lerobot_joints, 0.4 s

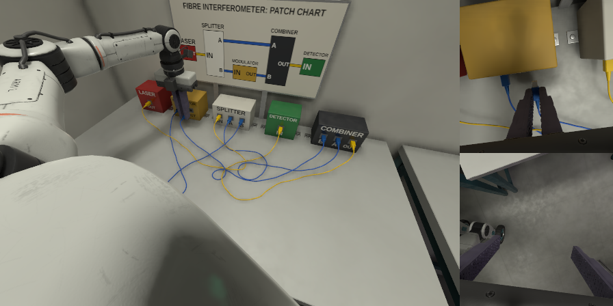R joints 30 122 -23 100 119 -96 -3, 283 -543 233, 0 0 -100, 0 -100 0, 128. L joints 108 79 -112 71 94 -84 18, 433 610 53, 4 2 -100, 44 -90 0, 11. Torso joints 364. Base. Head 45 45. Camera 127 58 455, 50 50 -71, 71 -71 0
{"right_j1.pos": 30.2, "right_j2.pos": 122.0, "right_j3.pos": -22.9, "right_j4.pos": 100.0, "right_j5.pos": 118.9, "right_j6.pos": -95.5, "right_j7.pos": -3.2, "right_grip.pos": 100, "left_j1.pos": 107.8, "left_j2.pos": 78.7, "left_j3.pos": -111.7, "left_j4.pos": 71.2, "left_j5.pos": 93.6, "left_j6.pos": -84.4, "left_j7.pos": 18.3, "left_grip.pos": 9, "t1.pos": 363.5, "forward.pos": 0.0, "left.pos": 0.0, "turn_left.pos": 0.0, "pan.pos": 45.1, "tilt.pos": 45.1}

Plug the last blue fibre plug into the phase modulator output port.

{"right_j1.pos": 30.2, "right_j2.pos": 122.0, "right_j3.pos": -22.8, "right_j4.pos": 99.9, "right_j5.pos": 118.9, "right_j6.pos": -95.5, "right_j7.pos": -3.2, "right_grip.pos": 100, "left_j1.pos": 107.5, "left_j2.pos": 78.0, "left_j3.pos": -111.7, "left_j4.pos": 70.5, "left_j5.pos": 93.7, "left_j6.pos": -84.1, "left_j7.pos": 17.9, "left_grip.pos": 0, "t1.pos": 363.5, "forward.pos": -0.1, "left.pos": 0.0, "turn_left.pos": 0.0, "pan.pos": 45.1, "tilt.pos": 45.1}
